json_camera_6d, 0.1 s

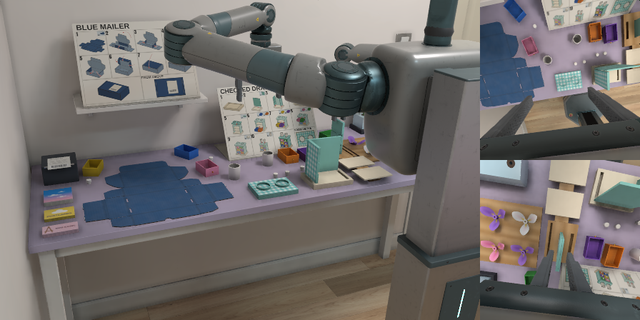R 401 -173 1929, -1 92 39, -93 13 -34, 30. L 64 -212 1571, -1 92 39, 95 -12 30, 128. Base. Camera 762, 1 -92 -39
{"right": {"position": [0.401, -0.173, 1.929], "rotation": [0.359, 0.372, -0.856, -0.933, 0.129, -0.336], "gripper": 0.030}, "left": {"position": [0.064, -0.212, 1.571], "rotation": [-0.326, -0.375, 0.868, 0.945, -0.118, 0.304], "gripper": 0.128}, "base": [0.000, 0.000, 0.000]}

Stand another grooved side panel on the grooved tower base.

{"right": {"position": [0.400, -0.148, 1.940], "rotation": [0.358, 0.372, -0.856, -0.933, 0.129, -0.335], "gripper": 0.030}, "left": {"position": [0.064, -0.212, 1.572], "rotation": [-0.326, -0.375, 0.868, 0.945, -0.117, 0.304], "gripper": 0.128}, "base": [0.000, 0.000, 0.000]}
